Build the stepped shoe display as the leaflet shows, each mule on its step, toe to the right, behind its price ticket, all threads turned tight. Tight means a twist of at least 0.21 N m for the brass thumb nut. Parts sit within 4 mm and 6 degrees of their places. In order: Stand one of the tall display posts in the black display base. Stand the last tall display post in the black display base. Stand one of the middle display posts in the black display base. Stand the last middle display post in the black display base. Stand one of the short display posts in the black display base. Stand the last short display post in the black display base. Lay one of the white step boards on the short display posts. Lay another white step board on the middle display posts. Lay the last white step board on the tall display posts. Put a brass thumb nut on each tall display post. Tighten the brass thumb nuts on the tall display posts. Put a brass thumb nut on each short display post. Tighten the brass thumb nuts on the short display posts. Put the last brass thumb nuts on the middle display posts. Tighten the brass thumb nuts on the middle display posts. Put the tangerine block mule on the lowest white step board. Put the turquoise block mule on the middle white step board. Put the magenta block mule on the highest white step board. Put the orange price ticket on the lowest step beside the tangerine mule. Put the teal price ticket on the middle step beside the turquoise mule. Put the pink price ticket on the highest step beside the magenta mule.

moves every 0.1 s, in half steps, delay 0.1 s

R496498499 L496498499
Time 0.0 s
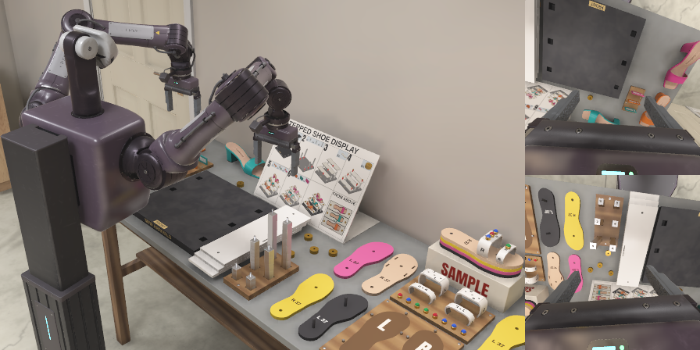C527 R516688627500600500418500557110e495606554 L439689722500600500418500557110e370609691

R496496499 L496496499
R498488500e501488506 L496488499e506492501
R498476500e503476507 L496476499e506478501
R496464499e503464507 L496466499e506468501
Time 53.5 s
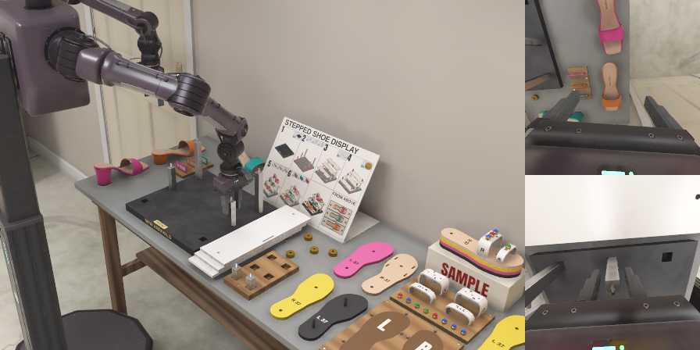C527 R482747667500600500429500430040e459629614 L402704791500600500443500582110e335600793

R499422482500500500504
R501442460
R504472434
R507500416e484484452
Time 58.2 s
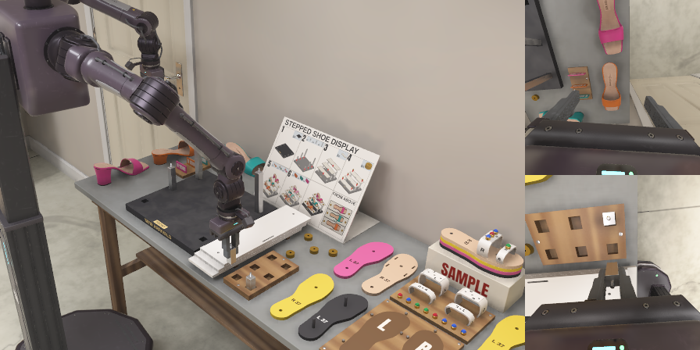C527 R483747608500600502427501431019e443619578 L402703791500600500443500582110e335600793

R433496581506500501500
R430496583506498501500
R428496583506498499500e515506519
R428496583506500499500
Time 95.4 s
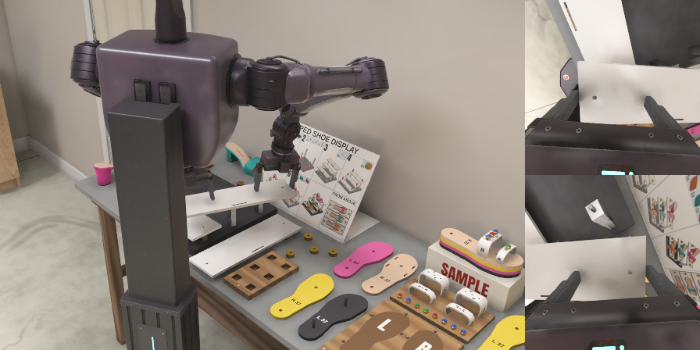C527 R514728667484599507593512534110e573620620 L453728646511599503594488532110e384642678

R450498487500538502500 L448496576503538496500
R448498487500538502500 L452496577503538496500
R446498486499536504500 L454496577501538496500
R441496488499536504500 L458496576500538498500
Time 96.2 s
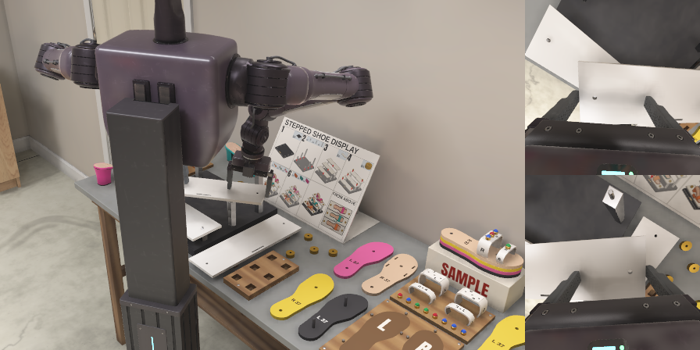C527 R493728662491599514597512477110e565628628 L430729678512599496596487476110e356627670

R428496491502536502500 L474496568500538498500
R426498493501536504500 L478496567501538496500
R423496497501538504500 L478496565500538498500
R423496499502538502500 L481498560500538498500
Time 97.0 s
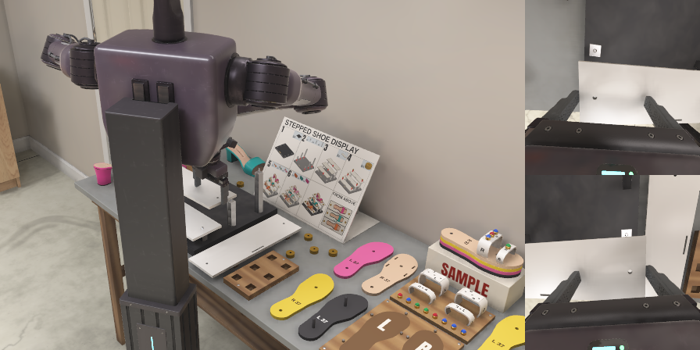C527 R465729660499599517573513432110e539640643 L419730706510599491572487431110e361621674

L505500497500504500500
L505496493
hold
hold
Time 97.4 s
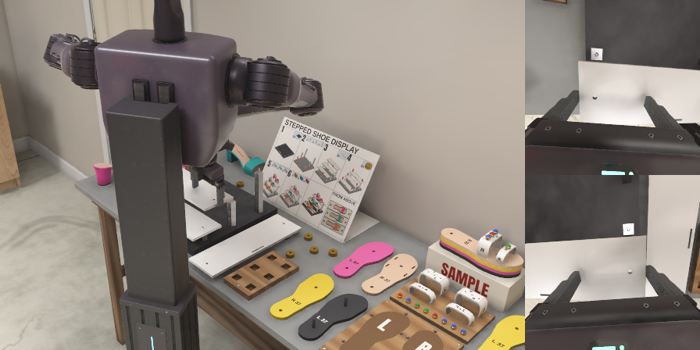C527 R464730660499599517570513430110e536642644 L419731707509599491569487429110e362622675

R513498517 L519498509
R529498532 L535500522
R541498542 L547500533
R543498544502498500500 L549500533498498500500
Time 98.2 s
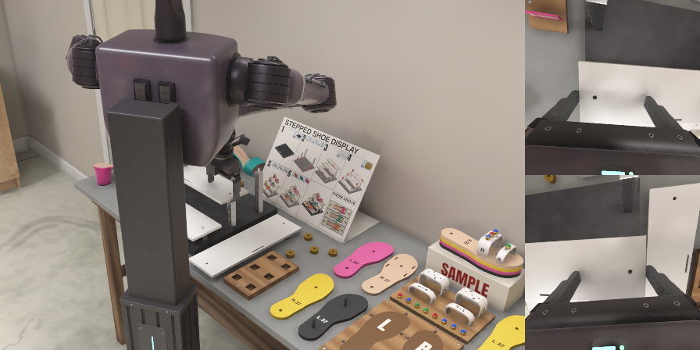C527 R476731672499599517571513431110e544639641 L430732718509599490570487430110e376624681

R501504504 L507506495
R500506502 L505508493
R500506502 L505508493
R498506502 L505506495
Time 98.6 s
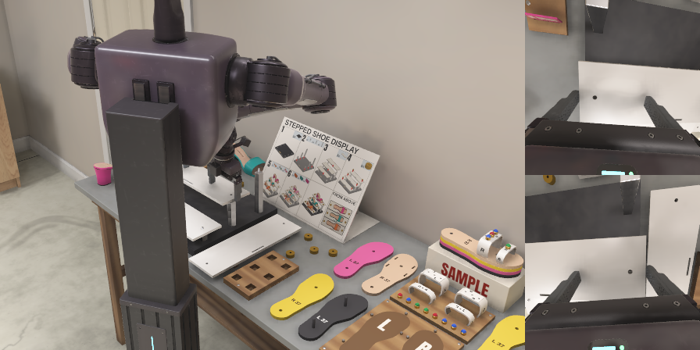C527 R476733672499598517571513431110e544639641 L431734719509599490570487430110e378625682

R498502502 L505504493
L505500493
hold
hold
R498504502 L505504493
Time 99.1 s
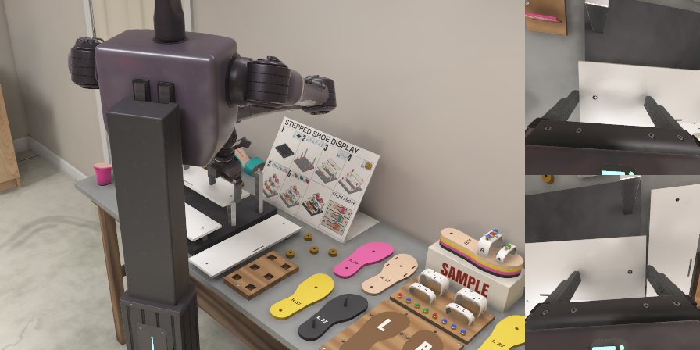C527 R476734672499599517571513431110e544640641 L431735719509599491570487430110e378626682

R500512500 L503512494
R503508494 L500510498
R508496489 L495498503
R512478492500498500500 L496474499500498500500
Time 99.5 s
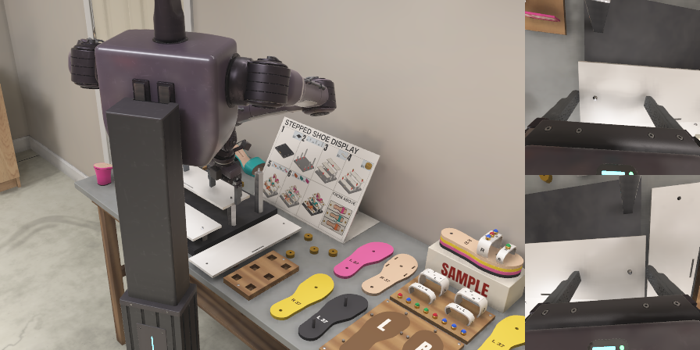C527 R476736672499598517571513431110e544640640 L431737719509599490570486430110e379627682

R511464494500494500500e516476503 L502456486500494500500
R515472495500482500500e520474500 L516460458502482502500
R528490493498472500500e526478492 L524476431502472502500
R534498492496468499500 L531492418500466502500
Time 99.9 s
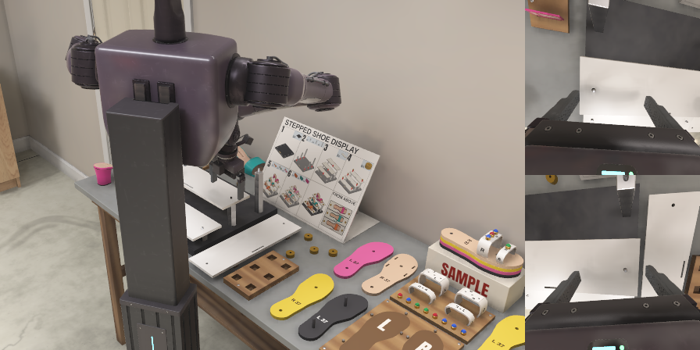C527 R479731671498598517575513436110e548637640 L431730716510599491574487434110e375624681

R534500492496466499500 L533500415500464502500
R534500494496464497500 L535504415502464502500
R534500494498464498500 L533506415502464502500
R534500494498466500500 L533506417500464502500e508516499
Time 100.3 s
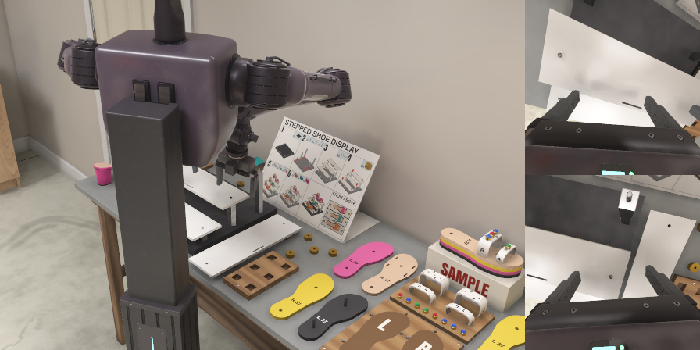C527 R486731670495599513590510457110e554632637 L439730698510599495589489456110e370627678

R534502492498466500500 L533504415500464502500
R534500494498466500500 L533504415500462500500
R534500494498466500500 L533506415500462500500
R532500493500466502500 L533506417500464500500
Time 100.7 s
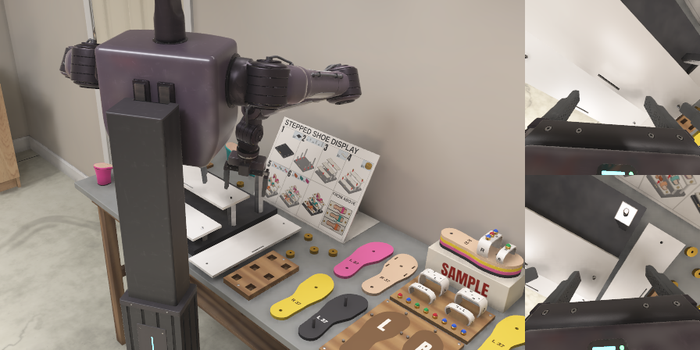C527 R493731669492599510598509482110e559629634 L446731680510599498598490483110e371632678

R532502491500466502500 L531504416502464500500
R534504492500464500500 L531504416502464500500
R532508493500464500500 L531506416500464500500
R532510493500466502500 L531506414500462498500
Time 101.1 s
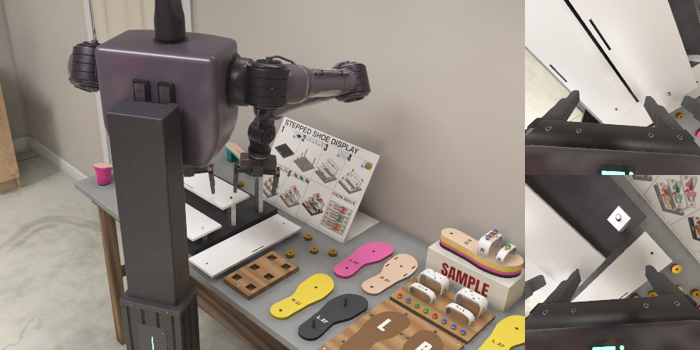C527 R501732668489599507599510509110e564626630 L453732662510600502599490510110e378639677

R534512494500466502500 L533506417500462498500e558540494
R534528494500466502500 L530512420500464498500
R532544493500466502500 L528522422500468498500
R532552493502464502500e493510505 L527544426500468498500
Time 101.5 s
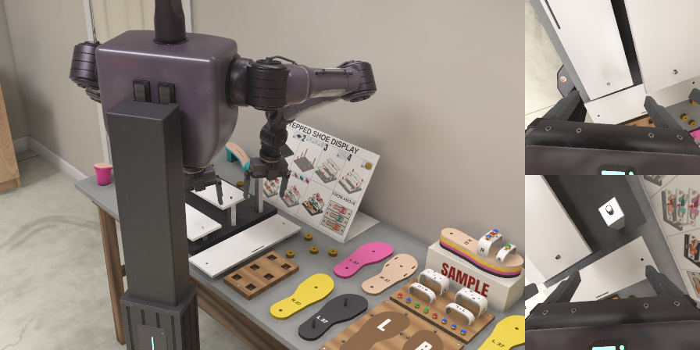C527 R508736667486599504593511534110e567625627 L461734644510599505592489537110e390649675

R530550493502464502500 L527562430500468498500
R530550493502466502500 L524570431500470498500
R528550493502468502500e492526501 L522568433500472498500
R523540496502474502500e495532493 L518554444500476498500
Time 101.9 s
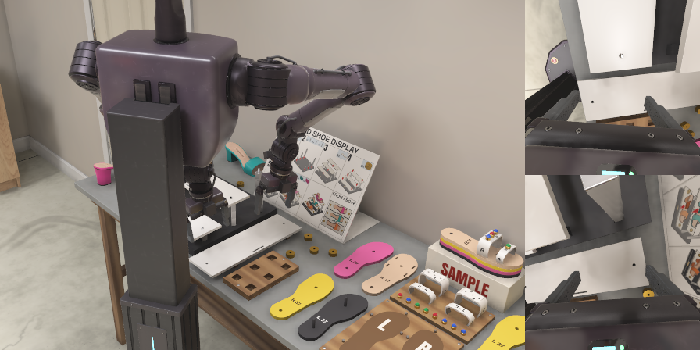C527 R515748666484599500580513558110e565627628 L467747628510599508580488558110e401662667

R515528497502482502500 L513538460500482498500
R507514497 L505520481
R500502498500498500500 L499506494500498498500
hold
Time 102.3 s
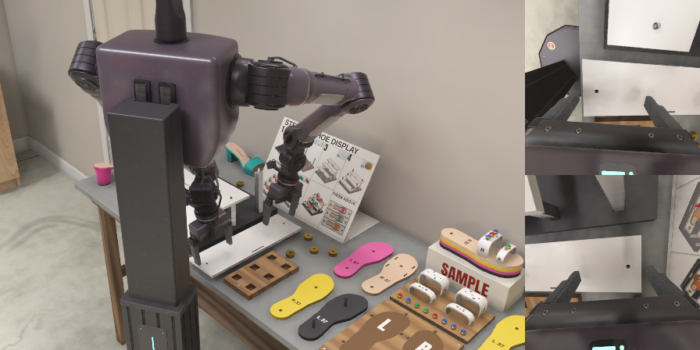C527 R520755665482598499571514569110e565632627 L471756619509599509572487568110e405668660

hold
R498498500
hold
R498506500502500500500 L498506498
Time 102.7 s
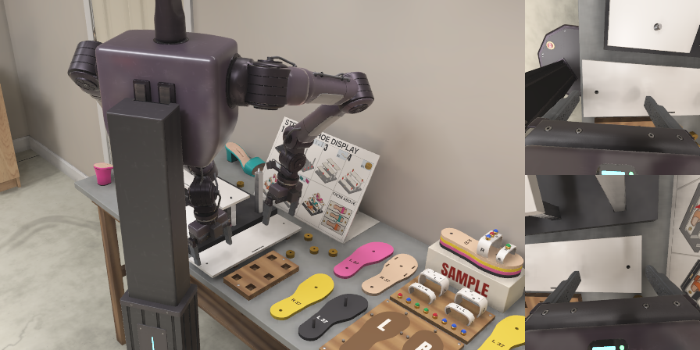C527 R519755665482598498571514569110e565632627 L471756619510599509572486569110e405668660

R498518500 L498520498
R498528500 L496528497
R498528500 L496528499
R498520498 L498520502
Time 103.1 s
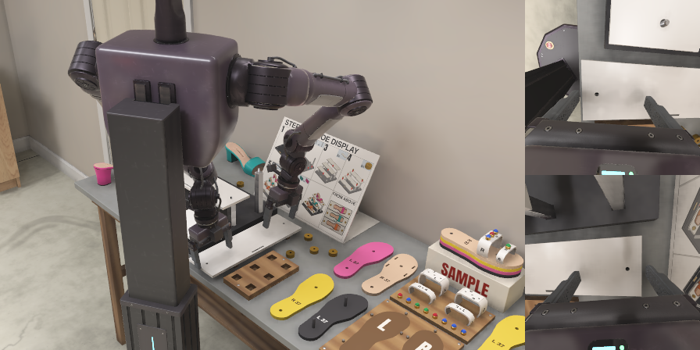C527 R519758666482598499571514569110e564634627 L471760619510599509572486568110e406668660

R495508495 L502508502
R491500494 L504500503
R489498492 L505498505
R491482492 L503484505
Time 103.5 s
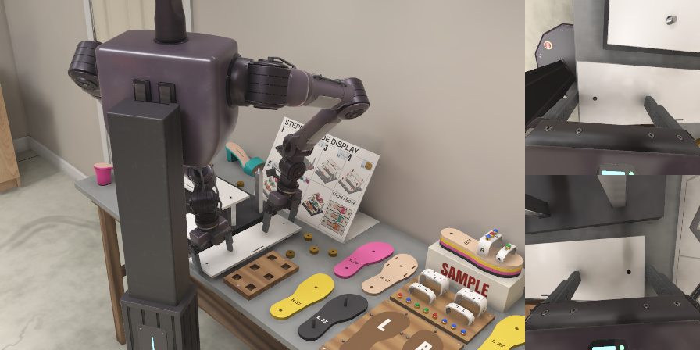C527 R519761665482598499571514569110e562636627 L471763620510599509572486568110e406668660

R493458493 L503458505
R493432495 L503432505e493494507
R491410494 L501410504502502498500e495496505
R493406495500500502500 L499404508e501498504
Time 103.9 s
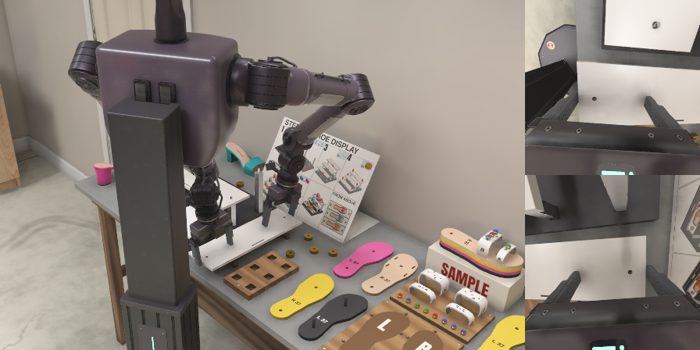C527 R519753665483598500571513569110e566631626 L472755620509599508572487568110e405668660

R493414493498502502500 L498414510502502498500e521484518
R495424495498504502500 L500424514502504498500e550444551
R494436501498510502500 L488436530502512498500e536414573
R493450505498520502500 L473446550502520498500e499404575
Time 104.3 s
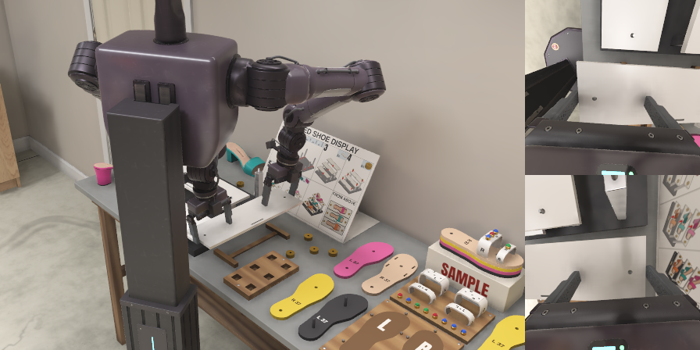C527 R519735665483598501572512568110e572621621 L471736621510599508574487567110e410663665

R489456506498526502500 L462456566502526498500e460408566
R486460508498530502500 L458460576502530498500e426422552
R484462507497532504500 L459462580502532498500
R484464507497532504500 L463462581502534498500
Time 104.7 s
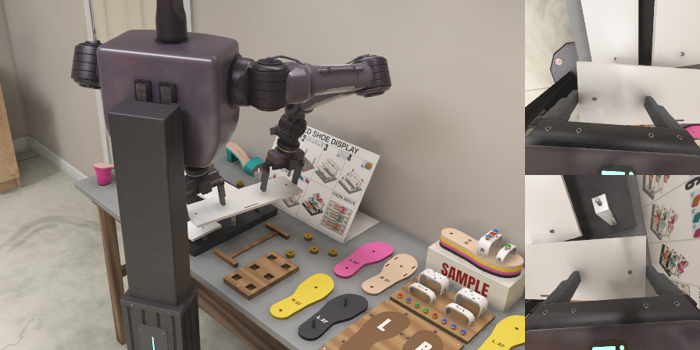C527 R519725668483599504584512553110e574617619 L463727634511599506585487552110e402644679

R482462507500532502500 L467462582501534496500
R481462505500532502500 L469462582501532496500
R479462506500532502500 L473460585503532496500
R477466506500532502500 L475462585503534496500
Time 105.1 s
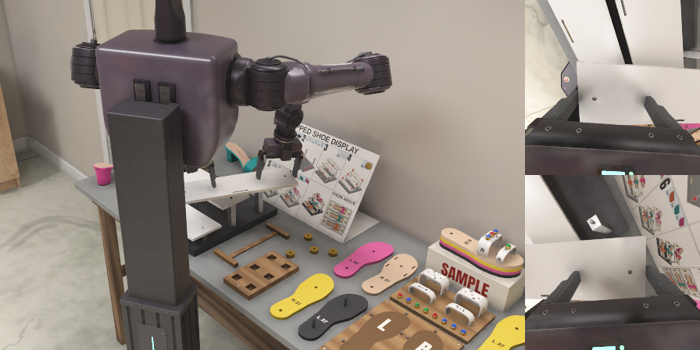C527 R517718670485598508594512531110e574616618 L454720651512599503595487529110e382632681

R473474505499532504500 L477472585501534496500
R470482507499532504500 L479480586500534498500
R468486507500534502500e485498526 L480484588502534498500e471466493
R464488508500536502500 L484486591503536496500
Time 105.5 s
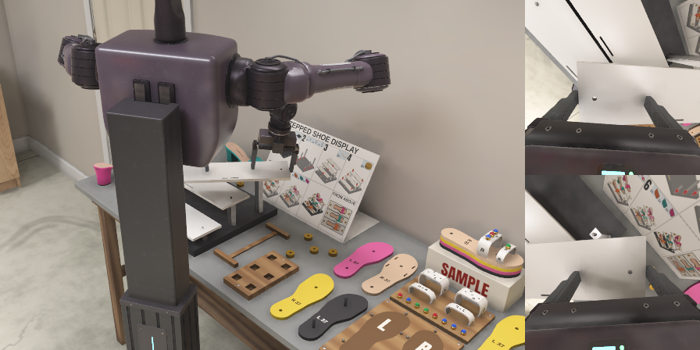C527 R513713672487598512599513506110e574616619 L448714670512599499599488504110e369623679

R460488509500536502500 L486488591501536496500
R457488511502536502500 L488488589501536496500
R455488510501536504500 L491488588501536496500
R453488512501536504500 L493488586500538498500
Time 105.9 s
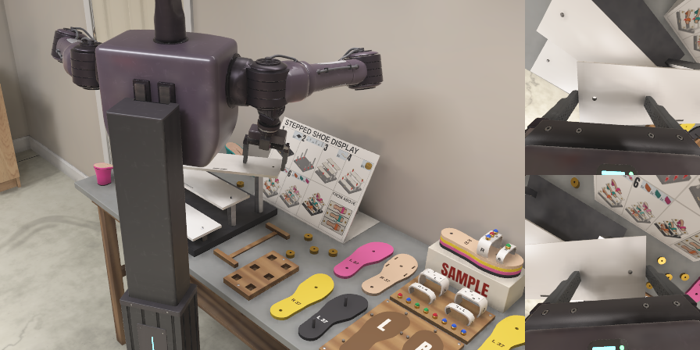C527 R506711675491599515597512478110e570616625 L443712690512599496597487477110e366618678

R451488514502536502500 L497486585500538498500
R449488515502536502500 L499488583500536498500
R446488517502536502500 L502488582501536496500
R446490517502534502500 L502490578501536496500e555484522
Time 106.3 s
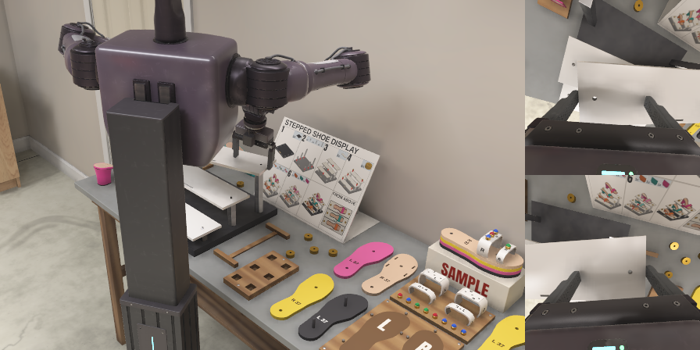C527 R497709677495598517587512453110e563618633 L440710709511599493587487452110e372615681

R448500517502532502500 L504502568500534498500
R454514516502528502500 L506514556500528498500
R470528511502518502500 L508528534500518498500
R485532505502508502500 L508534512500510498500
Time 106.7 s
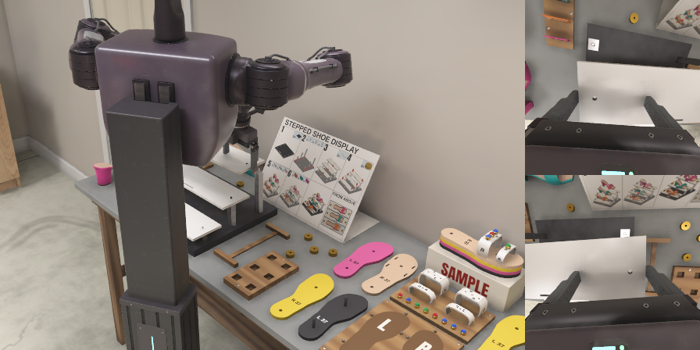C527 R487710681499599517573512433110e552621641 L440712726510599490572486432110e383613685

R494520501 L505522497
R496504499 L505504493
L505498493500500500500
L503498492
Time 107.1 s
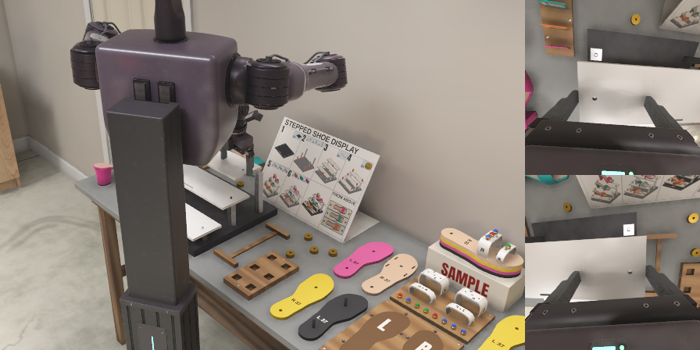C527 R485715681500599517571512430110e550624642 L440717728510599490569486429110e387615685

L503498492
R499498504 L507498495
R511498516 L519498507
R527498529e511488496 L533500518
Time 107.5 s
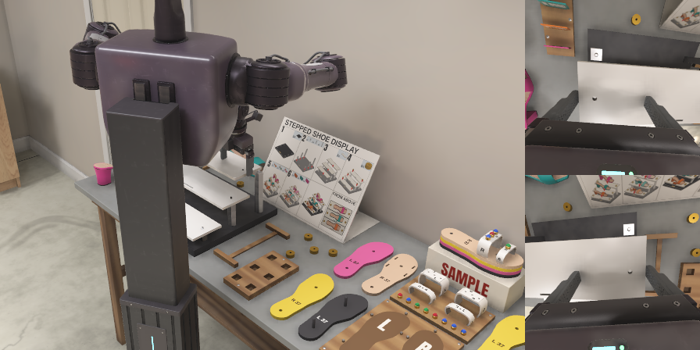C527 R485715681500599517571512431110e550624642 L440717728509599490569487429110e387615685

R540498540 L544500528
R543498542 L547500531
R538498537 L542500528500498500500
R527498529502498500500 L533500520
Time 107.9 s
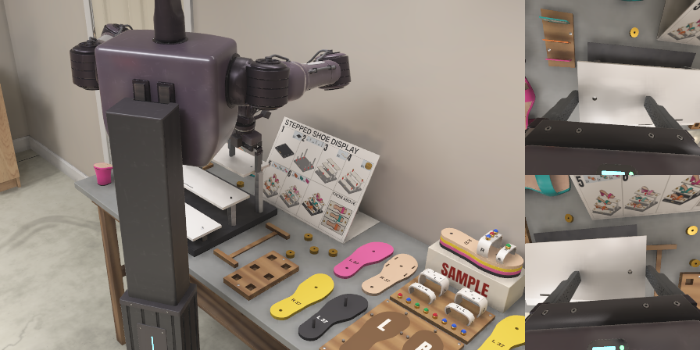C527 R493716689500599517571512430110e553622641 L447717736509599490569486429110e400618687

R515500519 L521500508
R505500509 L511502498
R499502504 L505506495
R497506504 L503508492
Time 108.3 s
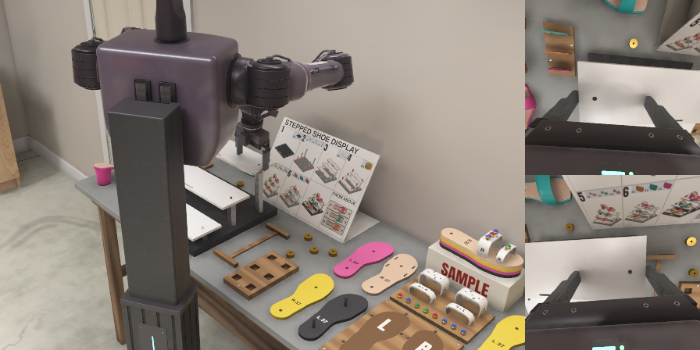C527 R498717693500599517571512431110e554622640 L452718740509599490570487430110e410620686

R498508502 L502508490
R498506500 L502508490
R496502499
hold
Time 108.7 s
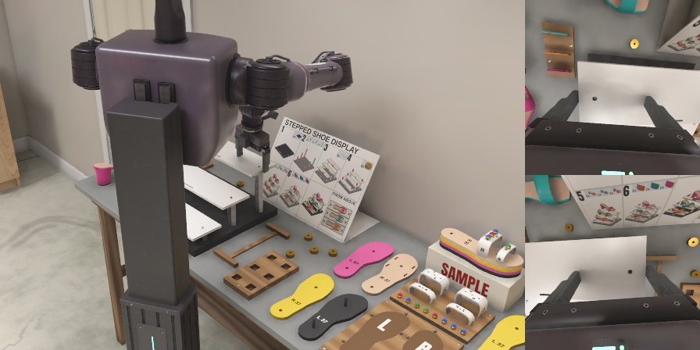C527 R498719694500599517571512431110e553623640 L452720740509599490570487430110e412621685

hold
hold
R498504502 L502506488
R498512500 L502514490
R503508494 L497510495
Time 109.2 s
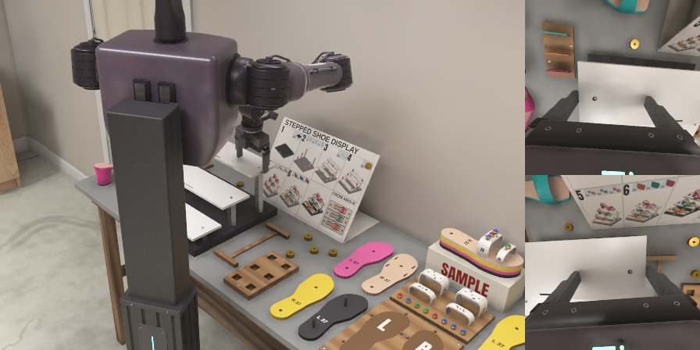C527 R498720693500599517571512431110e553623640 L452721740509599491570487430110e412622685

R508496491 L492498501
R508478491502500500500 L490474498
R503458494 L494450491
R500440498498500500500 L491432480
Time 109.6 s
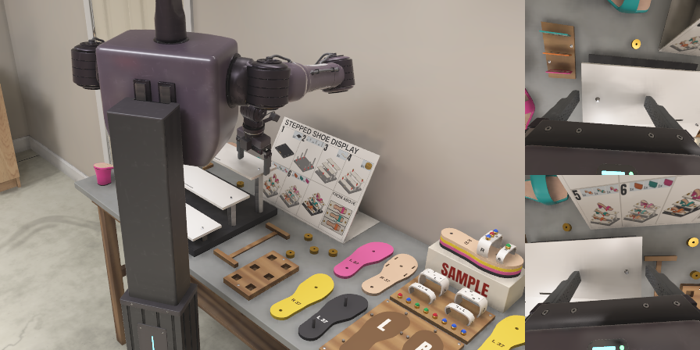C527 R499719692499598518571513431110e555623639 L452721741509599490570486430110e413622685

R499436496494500499500 L486428465504500503500
R497452493486500500500e485472516 L478442443509500508500
R497478491478500498500e469474527 L473462424510500512500
R499504492478500498500e462482530 L476476427510500510500
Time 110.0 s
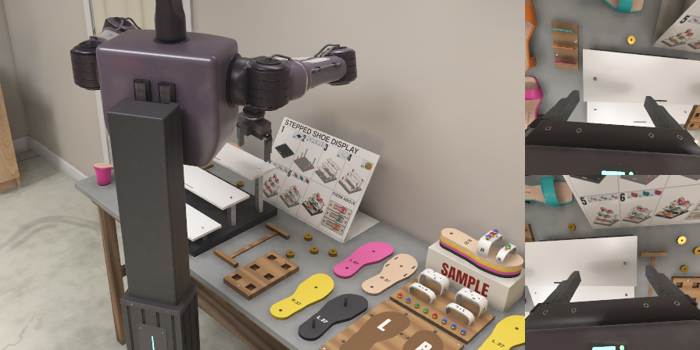C527 R499708692499599513571510431110e555617640 L449707735507600494570491430110e397612687

R501524494482500499500e465494524 L482482442509500508500
R503522496490500500500e477504516 L490490464503500505500
hold
L501498494
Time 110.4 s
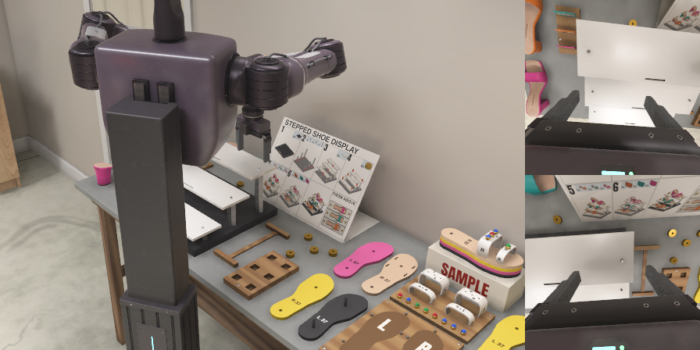C527 R499711691500600500572500430110e549615644 L445703723501600500571500429110e386608685

hold
hold
R499500496
hold
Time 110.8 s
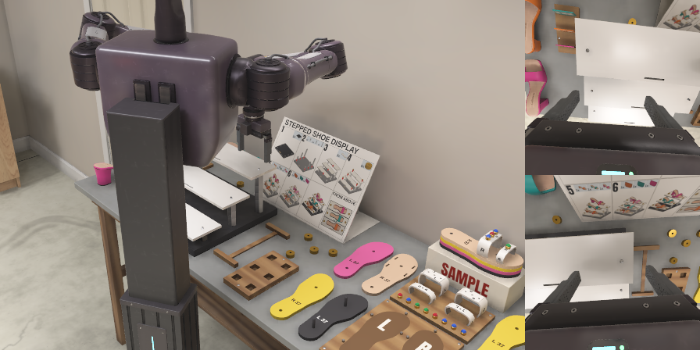C527 R499711691500600500572500430110e549615644 L445703722500600500571500429110e385608685

R501500496 L501500496
L503500494
hold
hold
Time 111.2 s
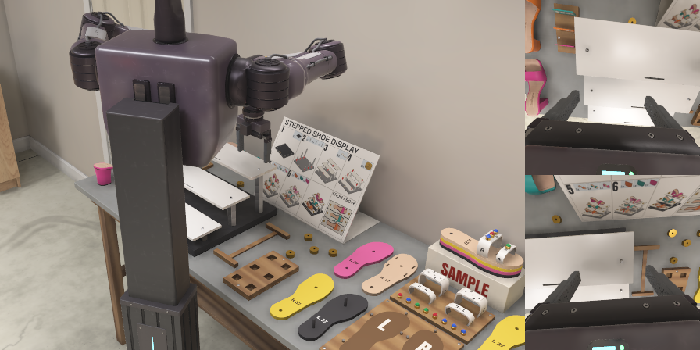C527 R499711691500600500572500430110e549615644 L445703722501600500571499429110e385608685

hold
B501500497
B503498487
L500498498 B506495471
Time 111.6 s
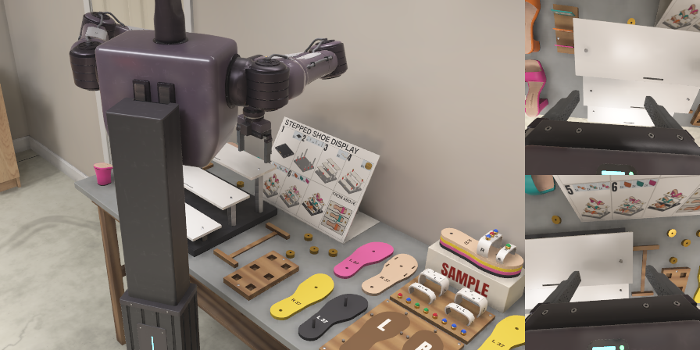C527 R500711691500600500571500430110e550615644 L446703722501600500570499429110e386608686

L504498499500500502500 B509492455
B512489443
B513488436
B513487435
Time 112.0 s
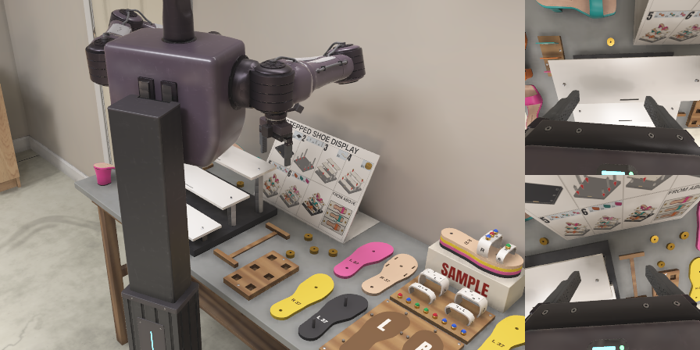C527 R520711686500600500560499420110e561615634 L472703724500600499559499419110e405608695

B513488438
B511490446
B508493457
B505495472
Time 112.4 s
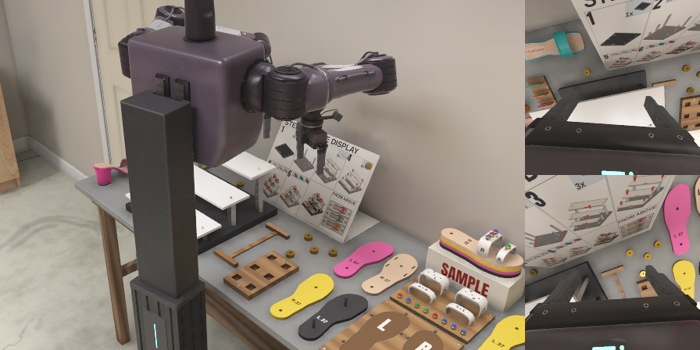C527 R545711674500600500545500411110e576615615 L505703721499600500544500410110e433608706

B502498488
hold
hold
hold
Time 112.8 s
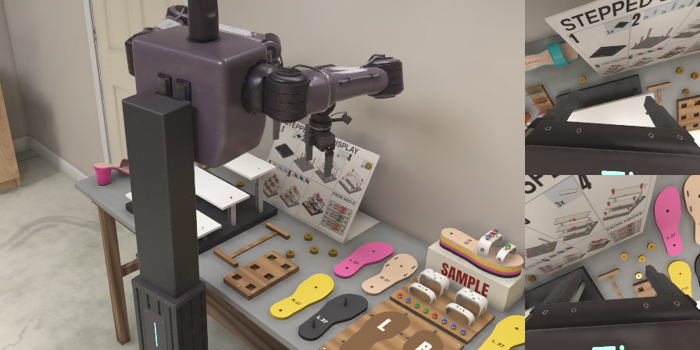C527 R549711672500600500542500409110e579615610 L510703720500600500540500409110e441608707

hold
hold
hold
hold
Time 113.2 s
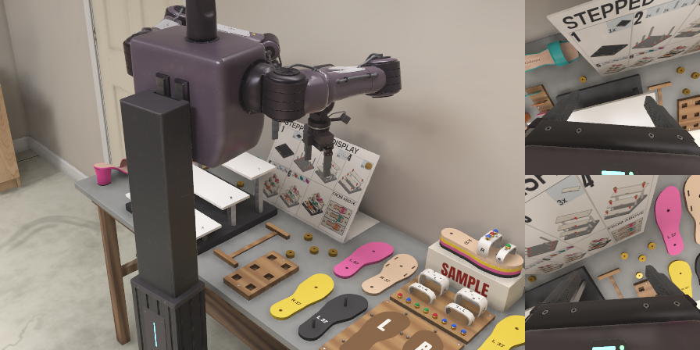C527 R549711672500600500542500409110e579615610 L510703720500600499541500409110e441608707

hold
hold
R498500498 L498500498
R500510498e497512504 L498508498e508512499
